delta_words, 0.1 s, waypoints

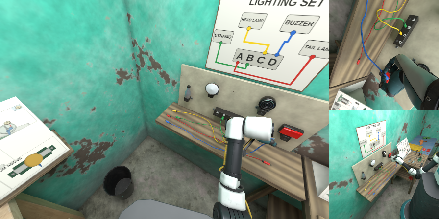R 454 476 294, 85 48 -21, -6 48 88, 1, tips 17 34 106, 19 57 108, 7 45 63, -10 43 56, -22 42 51. Base. Head 13 41. Camera 649, -1 68 73, 100 1 0

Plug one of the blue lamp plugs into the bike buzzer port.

R left 12 up 27 away 54 tipnear 24 ccw 13 close 1t500506497i501494496m500500500r500500500l501499500 B500500500 E500500
